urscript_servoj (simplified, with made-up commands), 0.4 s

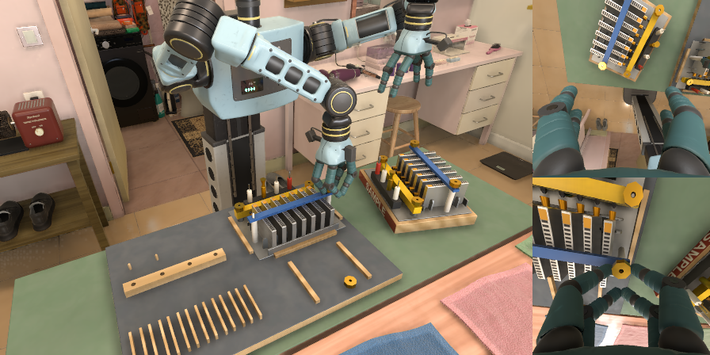R joints 125 9 -130 96 -59 57 152, 468 -25 114, 9 0 -100, -8 100 0, 20, tips 18 -18 131, 19 18 131, -19 6 129, -19 -7 129. L joints 116 60 -88 110 -69 108 -36, 407 247 291, 0 0 -100, 0 -100 0, 112, tips 19 66 131, 19 -66 131, -19 -66 131, -19 66 131. Torso joints 728. Base. Camera 964 -510 607, -71 43 -56, 53 85 -3
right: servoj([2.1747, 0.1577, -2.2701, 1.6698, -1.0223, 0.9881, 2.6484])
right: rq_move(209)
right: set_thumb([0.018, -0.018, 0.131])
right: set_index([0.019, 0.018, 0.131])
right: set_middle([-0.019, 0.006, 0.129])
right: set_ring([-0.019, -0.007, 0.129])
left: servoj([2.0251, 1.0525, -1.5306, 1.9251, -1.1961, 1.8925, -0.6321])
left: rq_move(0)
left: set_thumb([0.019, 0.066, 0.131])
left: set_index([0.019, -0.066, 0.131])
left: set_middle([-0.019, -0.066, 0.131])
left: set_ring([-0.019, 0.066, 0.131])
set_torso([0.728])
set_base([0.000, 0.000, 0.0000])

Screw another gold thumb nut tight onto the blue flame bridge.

right: servoj([2.1760, 0.1540, -2.2720, 1.6674, -1.0189, 0.9898, 2.6655])
right: rq_move(178)
right: set_thumb([0.018, -0.024, 0.131])
right: set_index([0.019, 0.025, 0.131])
right: set_middle([-0.019, 0.021, 0.131])
right: set_ring([-0.019, -0.022, 0.131])
